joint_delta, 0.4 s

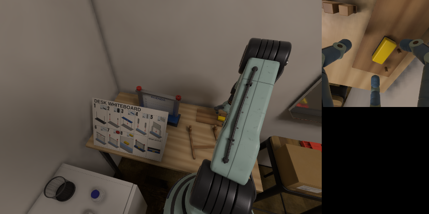R joints 70 52 95 10 28 -17, 176 -521 67, 3 -6 -100, 47 -88 6, 89, tips 0 -52 147, 45 26 147, -45 26 147. Torso joints 315. Base. Camera 28 158 805, 50 -44 -75, -66 -75 0

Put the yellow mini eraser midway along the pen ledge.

R496538483508479491495t500501500i499499500m502499500 B500500500
